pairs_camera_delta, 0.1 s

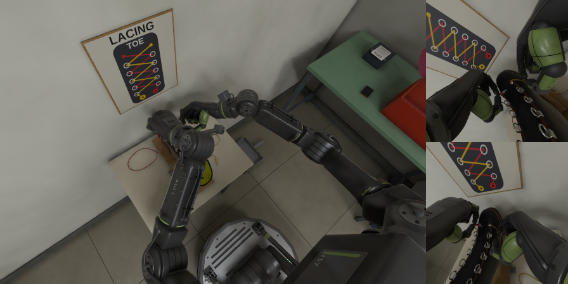R -95 -47 707, -65 73 22, -62 -67 40, 5, tips 17 32 106, 18 62 108, 6 44 74, -10 40 66, -21 39 60. L -167 -36 674, -50 29 82, 43 90 -6, 0, tips 18 -36 107, 19 -52 107, 6 -44 67, -10 -41 60, -21 -40 54. Base. Camera 800, 11 -42 -90

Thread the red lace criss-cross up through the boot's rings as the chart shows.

R: position x=+0 y=+0 z=+0 rotation rx=+0.0 ry=+0.1 rz=+0.0 grip=-1 thumb thumb_x=+0 thumb_y=+0 thumb_z=+0 index index_x=+0 index_y=+0 index_z=+0 middle middle_x=+0 middle_y=+0 middle_z=+0 ring ring_x=+0 ring_y=+0 ring_z=+0 little little_x=+0 little_y=+0 little_z=+0 | L: position x=+14 y=+1 z=+6 rotation rx=-1.0 ry=-0.9 rz=+3.0 grip=+1 thumb thumb_x=+0 thumb_y=-2 thumb_z=-1 index index_x=+0 index_y=+2 index_z=-1 middle middle_x=+0 middle_y=+0 middle_z=+0 ring ring_x=+0 ring_y=+0 ring_z=+0 little little_x=+1 little_y=+0 little_z=+0
